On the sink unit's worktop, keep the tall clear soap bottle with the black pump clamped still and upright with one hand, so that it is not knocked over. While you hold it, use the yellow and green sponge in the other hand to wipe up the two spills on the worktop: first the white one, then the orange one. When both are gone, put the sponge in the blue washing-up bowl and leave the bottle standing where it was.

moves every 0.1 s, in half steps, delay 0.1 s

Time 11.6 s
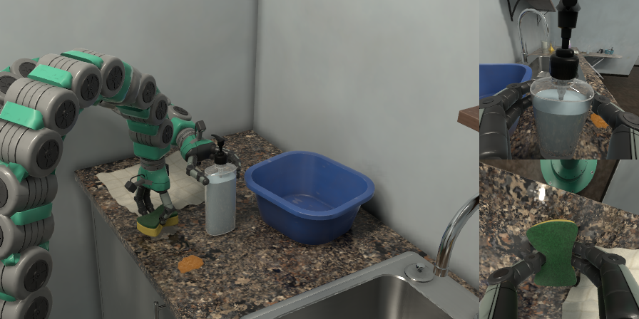C528 R454716579501600501423500564026t500477645i512520646m488519646e433606534 L495689582556518419417501444073t500549646i512458646m488458646e399648633

R532476443e513480452
R542490428
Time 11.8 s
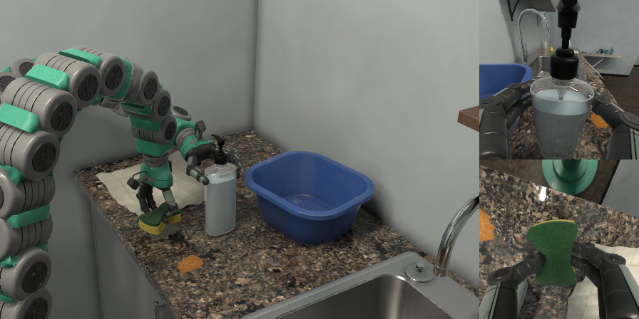C528 R458713573500600501423500564026t500477645i512520646m488519646e434604529 L495689582556518419417501444073t500549646i512458646m488458646e399648633

R548500419
R546504418
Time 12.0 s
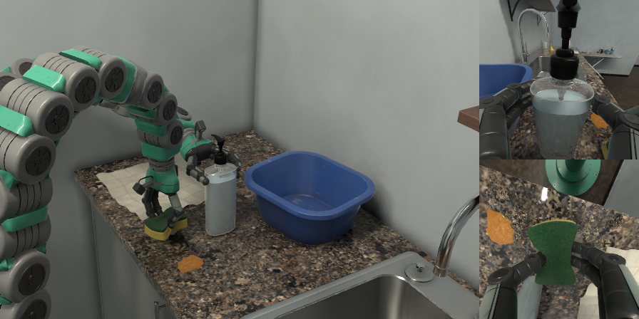C528 R464714562500600501423499564026t500477645i512520646m488519646e438603522 L495689582556518419417501444073t500549646i512458646m488458646e399648633

R544504424
R540500434
